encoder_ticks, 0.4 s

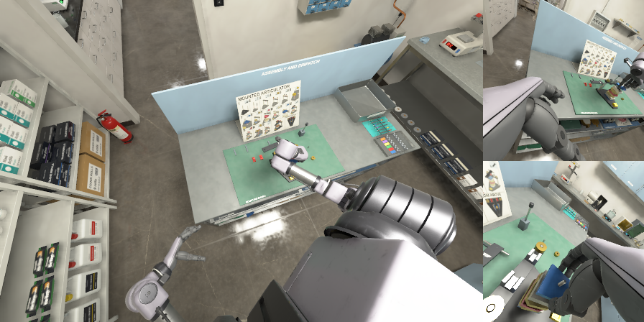R joints -19 27 102 -6 -103 122, 239 -516 163, -1 -2 -100, -47 -88 2, 44, tips 14 11 124, 23 72 126, 5 69 126, -12 43 56, -28 41 50. L joints -14 6 120 60 -90 8, 298 93 244, -50 -67 -55, -86 47 21, 96, tips 15 12 123, 26 -105 124, 5 -106 125, -16 -106 122, -40 -102 103. Torso joints 752. Base. Head -48 66. Camera 200 -44 962, 27 -30 -91, -74 -67 0
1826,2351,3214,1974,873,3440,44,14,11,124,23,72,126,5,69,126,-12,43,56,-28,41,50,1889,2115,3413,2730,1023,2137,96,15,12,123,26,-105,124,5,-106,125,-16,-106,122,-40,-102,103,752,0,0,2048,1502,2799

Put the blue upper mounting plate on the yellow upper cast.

1829,2344,3197,1967,887,3439,29,16,27,123,23,64,124,5,62,123,-12,42,56,-27,40,51,1889,2115,3412,2730,1022,2137,96,15,12,123,26,-105,124,5,-106,125,-16,-106,122,-40,-102,103,752,0,0,2048,1502,2799
